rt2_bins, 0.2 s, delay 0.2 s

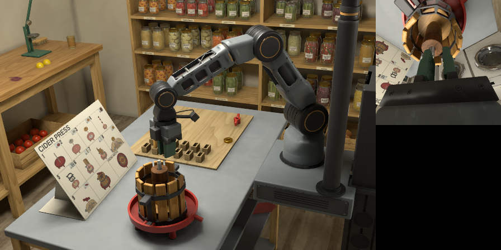R 420 326 274, 1 0 -100, -89 46 -1, 18. Base. Camera -177 1420 971, 39 -81 -44, -91 -41 -5

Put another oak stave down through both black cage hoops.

0 154 92 134 127 128 140 184 128 128 128
